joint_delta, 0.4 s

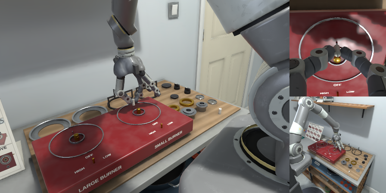R joints -9 32 -28 107 3 53 63, 568 -133 952, -1 -5 -100, -23 -97 5, 6, tips 0 -16 176, 30 103 173, 0 13 178, -30 101 174. Torso joints 780. Base. Camera 47 322 1289, 64 -64 -43, -73 -68 -6

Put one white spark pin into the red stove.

R513512511504521480491494t500511496i500505497m500482492r500500500
